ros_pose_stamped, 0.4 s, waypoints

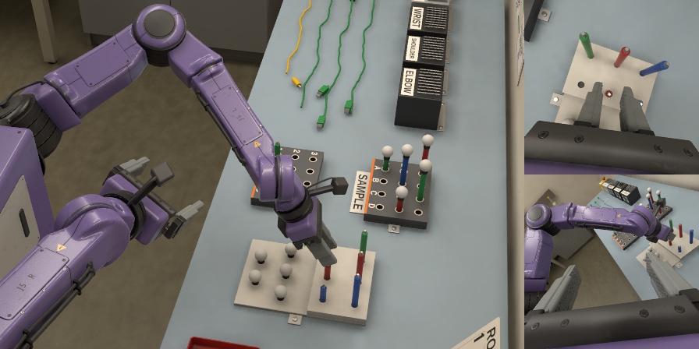R 370 67 411, 20 88 -44, 85 -38 -37, 94. L 602 265 97, 47 5 -88, 11 -99 0, 28. Camera 656 -788 1264, -12 72 -68, 99 16 0
right_pose: {position: {x: 0.3704, y: 0.0674, z: 0.4112}, orientation: {x: -0.759, y: -0.378, z: -0.337, w: 0.409}}
right_gripper: {position: 0.0940}
left_pose: {position: {x: 0.6022, y: 0.2649, z: 0.0972}, orientation: {x: -0.968, y: -0.051, z: -0.244, w: 0.013}}
left_gripper: {position: 0.0277}

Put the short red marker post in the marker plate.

right_pose: {position: {x: 0.3699, y: 0.0681, z: 0.4112}, orientation: {x: -0.759, y: -0.378, z: -0.337, w: 0.409}}
left_pose: {position: {x: 0.6031, y: 0.2665, z: 0.0499}, orientation: {x: -0.967, y: -0.051, z: -0.249, w: 0.013}}
